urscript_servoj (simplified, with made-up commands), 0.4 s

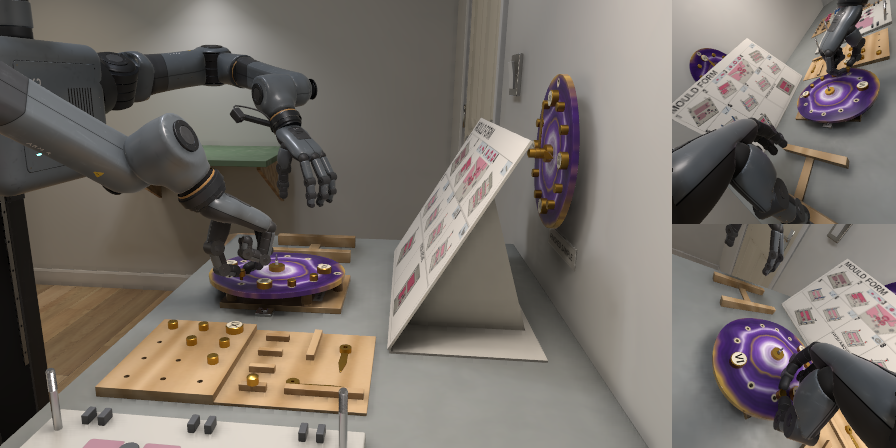R joints 91 85 -113 133 48 -28 51, 498 -146 40, 0 -1 -100, 77 64 0, 1, tips 16 32 107, 25 55 109, 6 45 63, -13 42 57. L joints 67 87 -70 115 -89 43 -173, 507 156 101, 0 0 -100, -80 60 0, 82, tips 17 3 124, 28 -96 124, 6 -96 125, -17 -96 121. Torso joints 625. Base. Camera 765 -876 313, -17 95 -25, 98 18 0
right: servoj([1.5801, 1.4765, -1.9760, 2.3255, 0.8377, -0.4851, 0.8844])
right: rq_move(252)
right: set_thumb([0.016, 0.032, 0.107])
right: set_index([0.025, 0.055, 0.109])
right: set_middle([0.006, 0.045, 0.063])
right: set_ring([-0.013, 0.042, 0.057])
left: servoj([1.1647, 1.5226, -1.2185, 2.0022, -1.5584, 0.7540, -3.0158])
left: rq_move(37)
left: set_thumb([0.017, 0.003, 0.124])
left: set_index([0.028, -0.096, 0.124])
left: set_middle([0.006, -0.096, 0.125])
left: set_ring([-0.017, -0.096, 0.121])
set_torso([0.625])
set_base([0.000, 0.000, 0.0000])

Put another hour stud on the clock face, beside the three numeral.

right: servoj([1.5618, 1.4765, -1.9723, 2.3258, 0.8117, -0.4818, 0.8972])
right: rq_move(255)
right: set_thumb([0.019, 0.041, 0.104])
right: set_index([0.024, 0.045, 0.104])
left: set_thumb([0.017, 0.002, 0.124])
